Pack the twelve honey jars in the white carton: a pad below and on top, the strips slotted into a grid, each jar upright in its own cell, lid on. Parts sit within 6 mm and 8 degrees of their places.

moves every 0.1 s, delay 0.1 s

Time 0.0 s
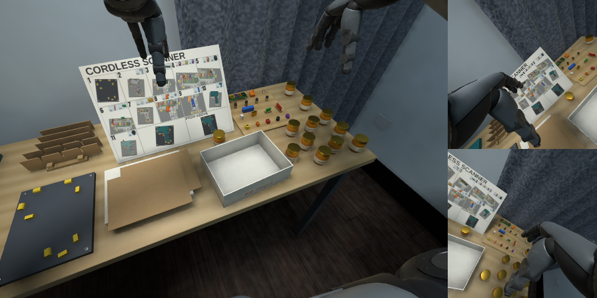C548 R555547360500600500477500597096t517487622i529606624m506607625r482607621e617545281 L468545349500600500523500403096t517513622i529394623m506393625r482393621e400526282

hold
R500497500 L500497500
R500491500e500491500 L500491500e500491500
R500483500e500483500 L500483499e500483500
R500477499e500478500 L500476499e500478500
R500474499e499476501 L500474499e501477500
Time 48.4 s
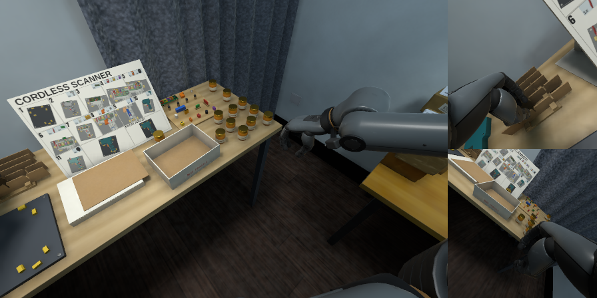C548 R549611350500600500432500573024t517526623i525567624m506567625r487540566e618529267 L322631341495600507560509420012t517468624i525439625m506439624r487460567e371556239

L503513501
L502514501
L501512500
L500509500
L500506500
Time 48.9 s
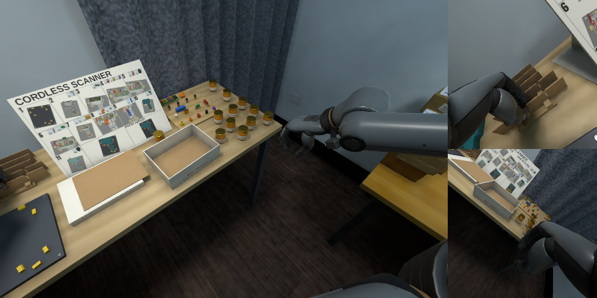C548 R549611350500600500432500573024t517526623i525567624m506567625r487540566e618529267 L323638341495600508560510420012t517468624i525439625m506439624r487460567e372560239

hold
hold
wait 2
L499501501t500497500i500503500m500503500
Lt500495500i500505500m500505500
Lt500495500i499505500m500505500
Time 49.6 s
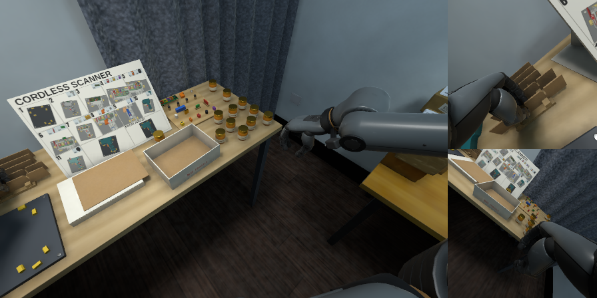C548 R549611350500600500432500573024t517526623i525567624m506567625r487540566e618529267 L323639341495600508560510420009t517466624i525441625m506440625r487460567e372560240

L500500501t500495500i499506500m500505500
Lt500496500i499506500m500505500
L500499500t500499500i500502500m500503500
L500498500t501494498i500503498m500502499r500500499
L500495500t502487495i500505497m500503497r500500497
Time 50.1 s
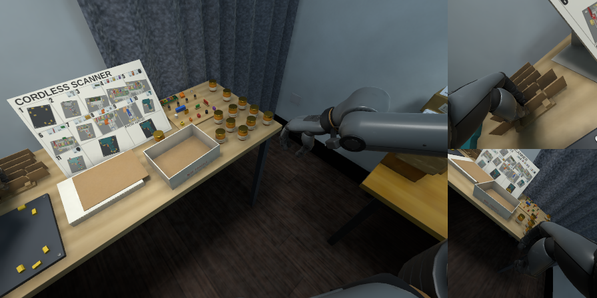C548 R549611350500600500432500573024t517526623i525567624m506567625r487540566e618529267 L323639342495600508560510420000t516463624i524446626m506446625r487460567e372560240

L500489500t502484493i499508496m500505496
L500482500t502486495r500500497
L501476499t502486495i499509497m500507497r500500497
L502471498r500500497
L507467496r500500497
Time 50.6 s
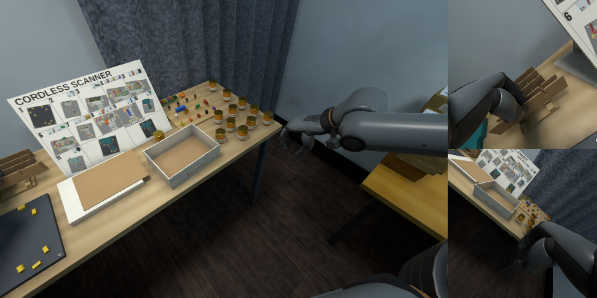C548 R549611350500600500432500573024t517526623i525567624m506567625r487540566e618529267 L323631341495600508560510420000t517460623i524446625m506446624r487460563e371556238

L515465492e499472483
L526466490m500506497r500499497
L536469491499499500500
L544476496
L548483502499499500500r500499498
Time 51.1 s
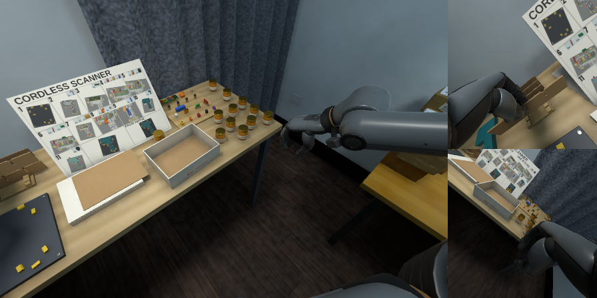C548 R549610350500600500432500573024t517526623i525567624m506567625r487540566e618529267 L336611337494599508560510421000t517461623i524446625m506446624r487459558e371541227

L550489508
L551492511499499501500
L552495513
L552496514
L552499515499500500500
